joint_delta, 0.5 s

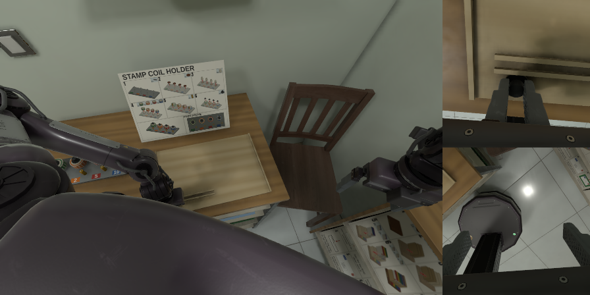R joints -36 128 37 131 -65 19 158, 372 -242 293, 0 0 -100, 0 -100 0, 110. L joints 66 71 -124 126 -42 -37 -13, 215 260 24, 0 0 -100, 58 -82 0, 16. Torso joints 850. Base. Head 22 58. Camera 118 26 727, 49 20 -85, 38 -93 0

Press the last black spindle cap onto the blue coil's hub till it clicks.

R500500500501500500500500 L570605547593369537531484 B500500500
